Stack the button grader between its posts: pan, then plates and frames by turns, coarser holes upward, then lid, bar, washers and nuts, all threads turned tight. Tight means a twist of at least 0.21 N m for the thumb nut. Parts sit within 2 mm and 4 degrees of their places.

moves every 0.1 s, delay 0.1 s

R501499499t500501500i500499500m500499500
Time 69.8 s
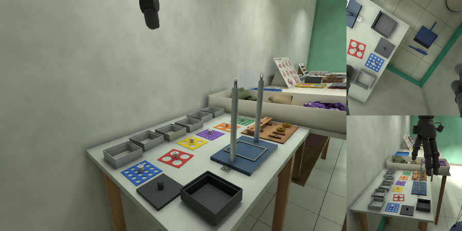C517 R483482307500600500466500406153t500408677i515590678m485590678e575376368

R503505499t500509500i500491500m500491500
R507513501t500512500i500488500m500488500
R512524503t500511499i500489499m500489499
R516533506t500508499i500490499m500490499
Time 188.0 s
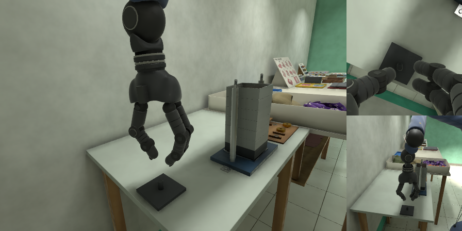C517 R489550335504600499592495461025t500476676i515523678m485524677e567413393

R499510499m500501501
Ri500501500
hold
hold
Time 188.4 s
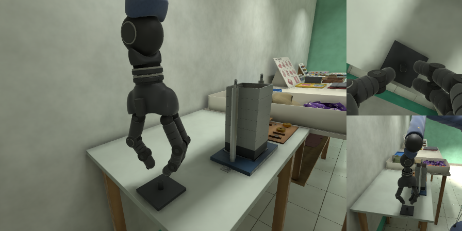C517 R488554334503600499592497462028t500474676i515524678m485525678e565417392

R500504500t500504500i500496500m500495500
R501510500m500494500
R501515500t500504500i500496500m500494500
R501516500t500504500i500495500m500494499
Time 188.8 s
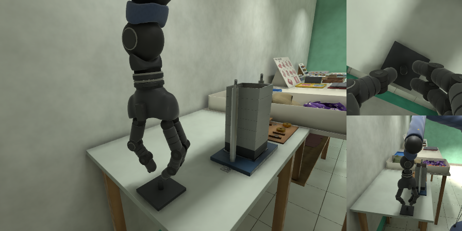C517 R488557335503600499592497462021t500478676i515521678m485520678e565418392

R501514499t500504500m500494499
R500510498t500504500i500495500m500495500
R500505498t500504500i500495500m500496500
R501501499t500504500i500495500m500496500
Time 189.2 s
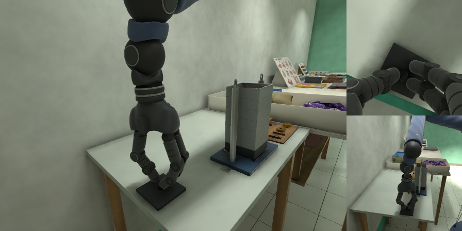C517 R488563335503600499592497461011t500482676i515516678m485514678e563423392

Rt500499500i500495500m500501500
Rt500499500i500495500
Ri500495500
Ri500498500m500499500
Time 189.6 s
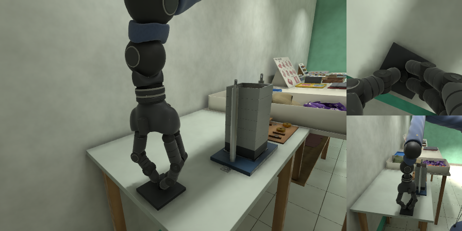C517 R488564335503600499592497462008t500482677i515510678m485514678e563423393

Rt500503499i500500499m500497499
Ri500500499
hold
hold
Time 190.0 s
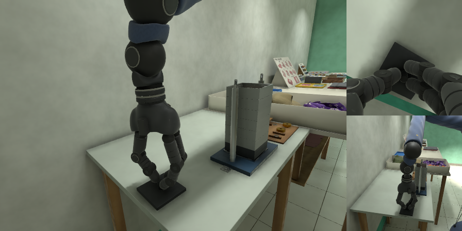C517 R488564335503600499592497462005t500484676i515509677m485514678e563423393

R501497499
R501488499e501493498
R502477500
R509466507
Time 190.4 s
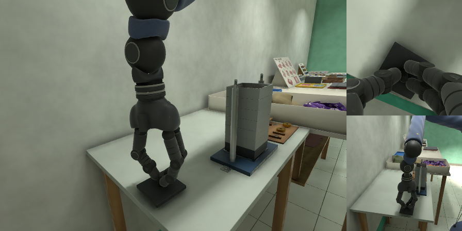C517 R488560335503600499592497462005t500484676i515509677m485514678e564422392

R517460514
R523458520
R526459522e527473521
R526461522e528474520
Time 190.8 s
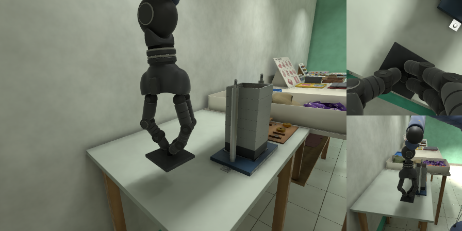C517 R495543343502600499592498461005t500484676i515509677m485514678e572411400

R526461521e530475520
R527461522
R528461522
R529461522
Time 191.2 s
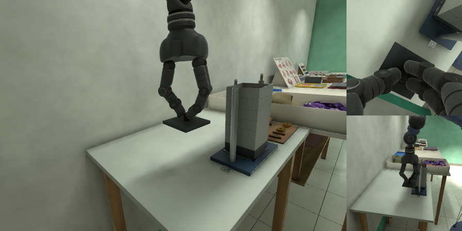C517 R507527353502600499592497461005t500484676i515509677m485514678e587398411

R529461522
R528461521e534480515
R528461521e535480513
R532464519e537484515
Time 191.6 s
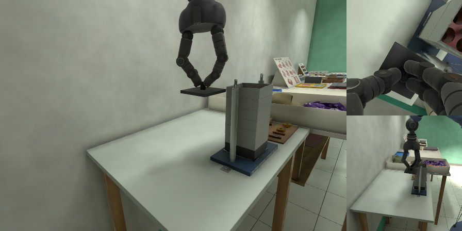C517 R519510364502600499592497461005t500484676i515509677m485514678e603389420

R536469518e539487516
R542478515e539492518
R546491509e537500520
R544506501e528507518
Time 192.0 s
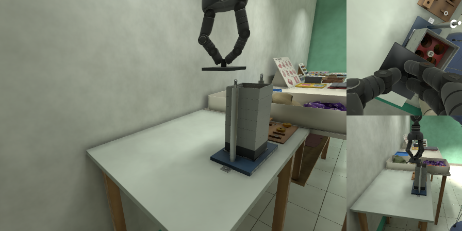C517 R536499372502600499592498461005t500484676i515509677m485514678e621383428

R537517494e518511515
R526518492e509511511
R516513493
R508506496
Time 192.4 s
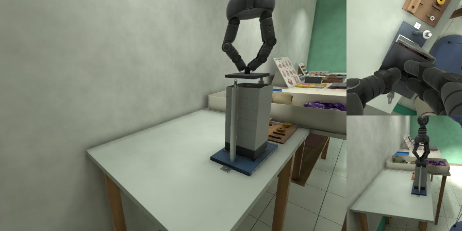C517 R550505371502600499592497461005t500484676i515509677m485514678e631386435

R503501498
hold
hold
R500502499500497500500
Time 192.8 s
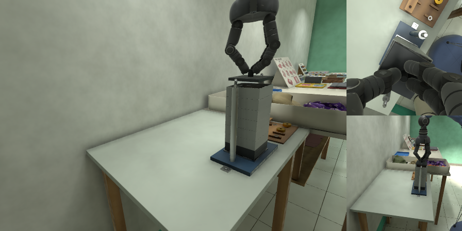C517 R551507371503600499592497461005t500484676i515509677m485514678e631387436

R499506499500495500500
R499507499
R500506499500499500500
R501507498
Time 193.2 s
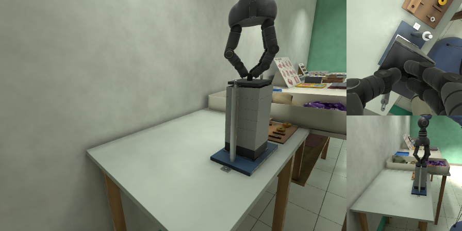C517 R551510371503600499594496466005t500484676i515509677m485514678e630388436

R501507498
R501504498
hold
hold
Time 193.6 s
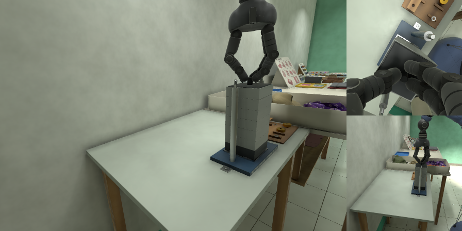C517 R551512371503600499594496466005t500484676i515509677m485514678e629390437

Rt500501500
Rm500499500
Rt500499500i500501500m500501500
Rt500498500i500503500m500502500
Rt500496500i500504500m500504500
R500499499t500495500i500505500m500505500
Rt500495500i500509501m500506500
Rt500497500i500509501
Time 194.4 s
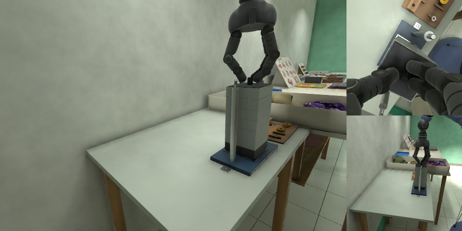C517 R551512371503600499594496466014t500479676i515513677m485518678e628390437

hold
hold
R501497498
R501489498
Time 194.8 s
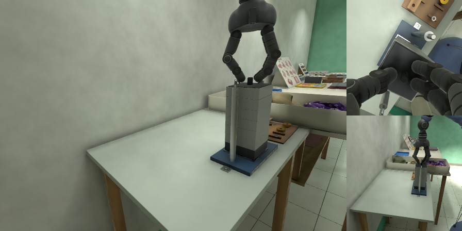C517 R551512371503600499594496466022t500477676i515521678m485521678e629390437

R501480499e507490497
R501478499
R501481498
R500489499
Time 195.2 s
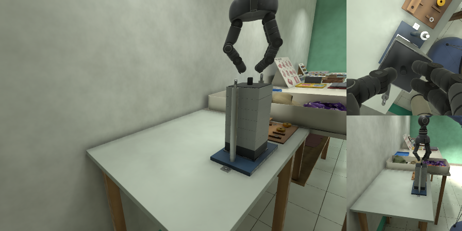C517 R551505371503600499594497466022t500477676i515521678m485521678e631386436

hold
hold
hold
R509500503t500495500i500505500m500505500
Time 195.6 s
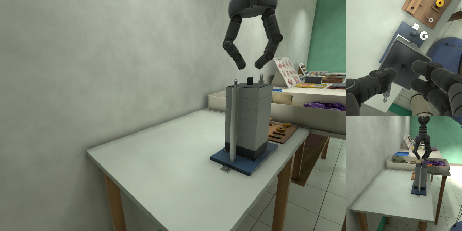C517 R551504371503600499594496466022t500477676i515521678m485521678e632385435

R517503510t500487500i500513500m500513500
R526509518t500486500i500514500m500514500
R532514522i500511500e533516520
R535517525501503500500m500505500e537519522
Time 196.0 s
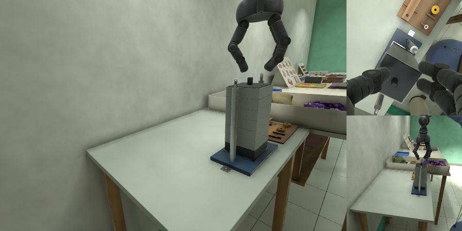C517 R559507378503600498594497466046t500465676i515533678m485533678e639388440

R536519526501506500500i500502500e539523522
R534521527501508500500e540526522
R531523527501509500500e537529520
R528526528501509500500e536531519
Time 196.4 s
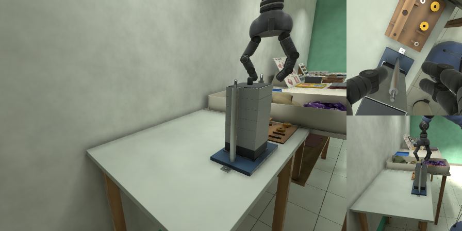C517 R574516391502600499590498457052t500462676i515536678m485536678e655398450

R525528530501509500500e535532517
R521530530501510500500e532532515
R518531530501510500500e528531512
R518531530501510501500e530531510
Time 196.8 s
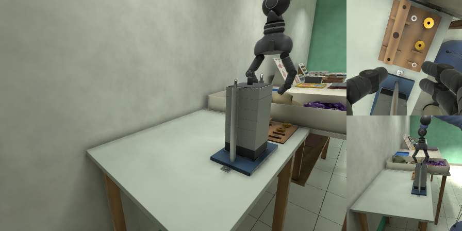C517 R584530405501600498583498444052t500462676i515536678m485536678e670411458

R519530531501510501500e532534509
R521530531501510501500e534545509
R522529530502509500500e535543508
R521528529502508500500e531536504
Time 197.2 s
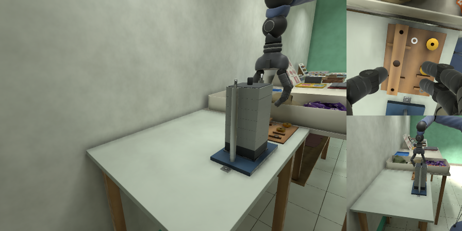C517 R592544420500600499574499432052t500462676i515536678m485536678e684427463

R518524525502507500500e530534503
R514516518501505501500
R510510511
R504504505501500500500
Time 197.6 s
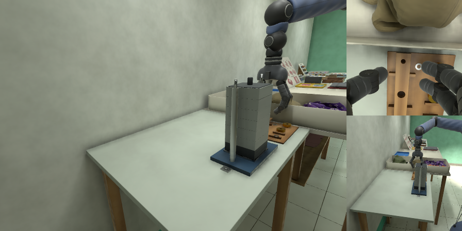C517 R599554430500600499567500426052t500462676i515536678m485536678e696441464

hold
hold
hold
R501504499t500504500i500496500m500496500
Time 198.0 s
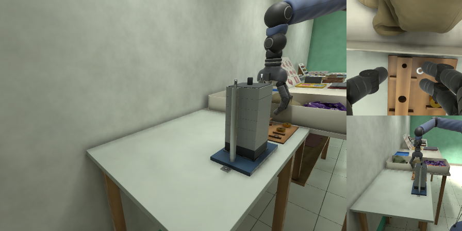C517 R599555431500600500567500426052t500462676i515536678m485536678e698442464

R500510499i500495500m500495500
R500515499t500504500i500495500m500495500e498511501
R500516499t500504500i500495500m500495500
R501514498t500504500i500495500m500495500
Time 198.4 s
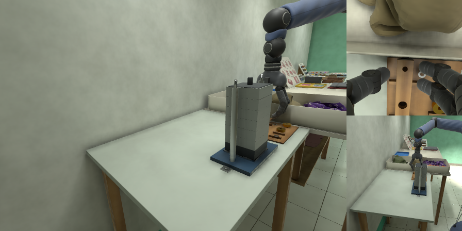C517 R599561431500600500567500426043t500466676i515532678m485531678e696444464

R500510498t500504500i500495500m500495500e502508501
R500505499t500504500i500495500m500495500e502510500
R501501499t500504500i500495500m500495500e504507500
Rt500504500i500495500m500495500
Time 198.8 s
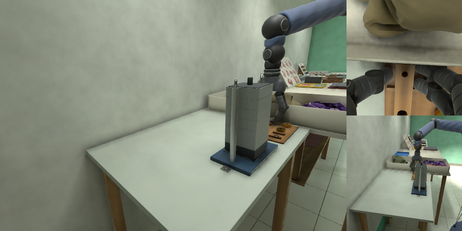C517 R599565431500600500567500426032t500471676i515526678m485526678e695447465

Rt500504500i500495500m500495500
R500499499t500499500i500495500m500501500
Rt500502499i500498499m500498499
Rt500507498i500496498m500495498
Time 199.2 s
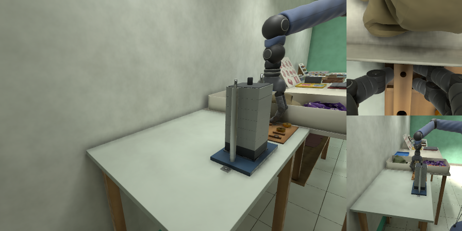C517 R599565431500600500567500426028t500472677i515522679m485524678e696447465

Rt500513496i500493497m500491497
hold
Ri500492497m500491497
R501497498i500491497
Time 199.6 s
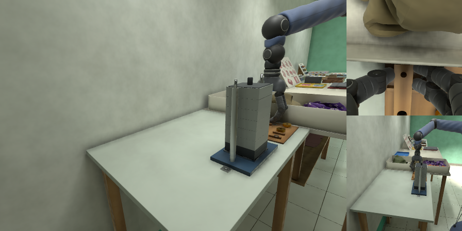C517 R599565431500600500567500426025t500475676i515522678m485523678e696447465

R501488498
R499478498
R490471496
R480468493
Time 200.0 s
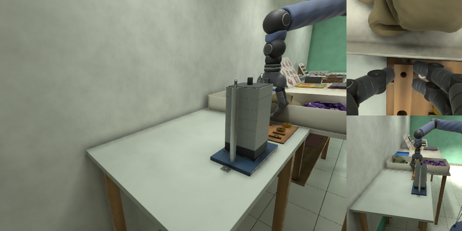C517 R598559431500600500567500426025t500475676i515522678m485523678e697447465

R471465490
R466463489e466476500
R464462488500501500500e464472498
R464462487e465475497
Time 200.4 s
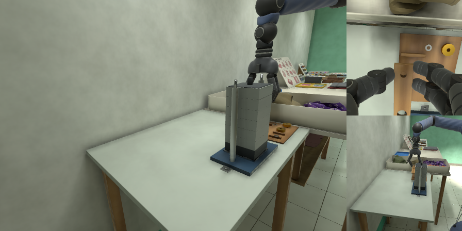C517 R585544427500600500567500426025t500475676i515522678m485523678e685438464

R466461484500501500500e466477496
R469460481500501500500e469478495
R474459478500501500500e471477493
R479459474e475476492
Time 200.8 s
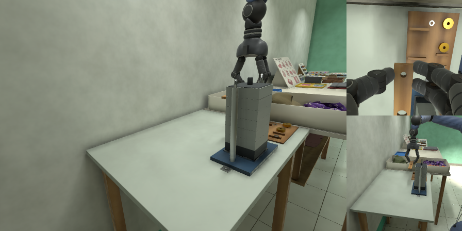C517 R570527419500600500566500425025t500475676i515522678m485523678e669426462

R485458469e480473491
R491459465500501500500e484468489
R494464460e485458484
R497471455e485450478
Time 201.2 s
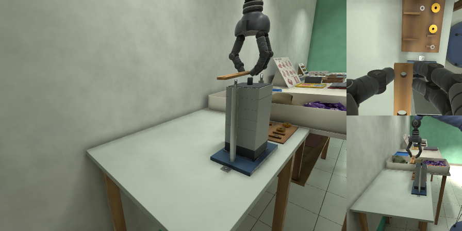C517 R564508403500600501565501424025t500475676i515522678m485523678e658407455

R499481453e486451476
R500491455e485467481
R501499465e487487491
R501502478
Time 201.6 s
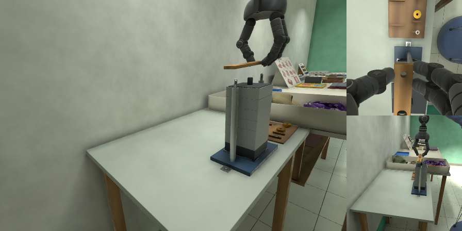C517 R565503386500600501565501424025t500475676i515522678m485523678e652392446

R501502489
hold
hold
hold
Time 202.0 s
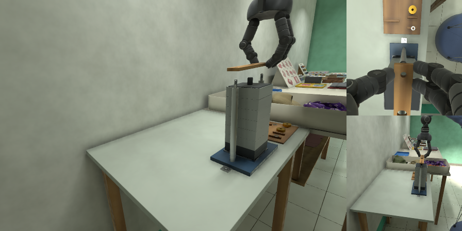C517 R565504382500600500565500424025t500475676i515522678m485523678e649391445

hold
R500502499499499501500
R500506500498499502500
R500507500
R501506499
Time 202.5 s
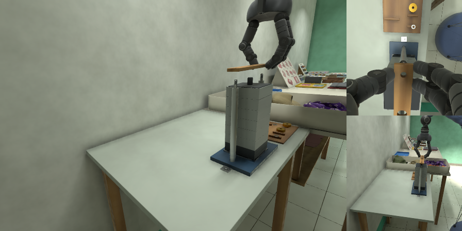C517 R565505382499600499566500424025t500475676i515522678m485523678e650393446

R501506498
R500507498
R500509498
R501511499
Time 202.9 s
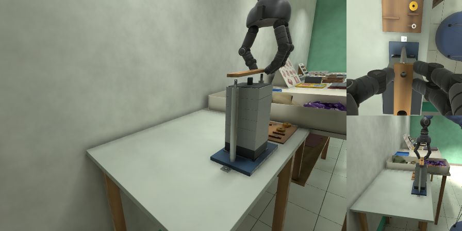C517 R564509382499600498566500424025t500475676i515522678m485523678e649395447

R501512499
R501511498e498505502
R501506498
hold
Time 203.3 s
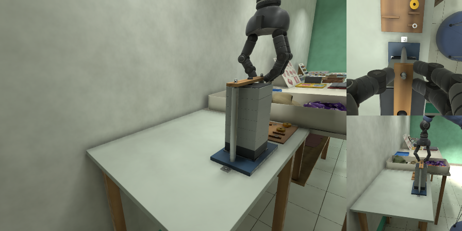C517 R565515382499600498566500424025t500475676i515522678m485523678e647397448

hold
Rt500507498i500496499m500495499
Rt500493504i500513505m500512505
Rt500462507i500528507m500532508
Rt500448505i500552504m500558502
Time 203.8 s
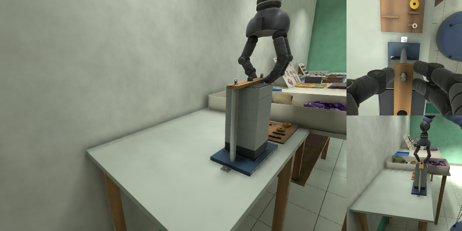C517 R565515382498600498566500424028t500474677i515524679m485525679e647397448

Rt500446497i500553497m500546498
Rt500466493i500536495m500528495
Ri500521494m500518494
hold
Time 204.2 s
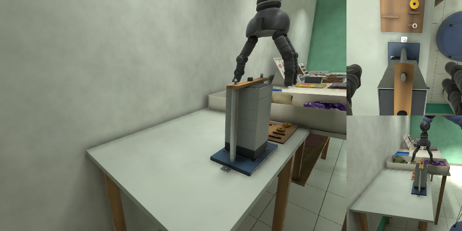C517 R565515382498600498566500424143t500414679i515581681m485578682e647397448

Rt500497499
Rt500507499i500494499m500493499
Rt500512500i500489500m500488500
R500493499t500511500i500489500m500488500
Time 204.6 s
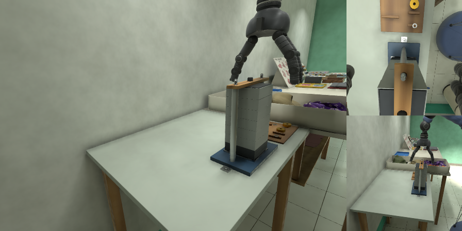C517 R565515382498600498566500424149t500413677i515585679m485584678e647397448

R501483499t500510500i500490500m500489500
R503483499t500507500i500490500m500489500
R507491500t500506499i500490499m500488500
R513506502501498500500t500506499i500490499m500488500
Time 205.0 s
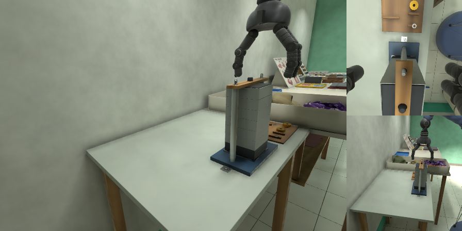C517 R565510382498600498566500424125t500425677i515573679m485571678e650395448

R518522504501495500500t500507500i500489500m500488500
R522534505500492499500t500508500i500488500m500488500e511522512
R523541505500490499500t500508500i500488500m500488500e510524512
R522544505501490500500t500509500i500488500m500488497e508527512
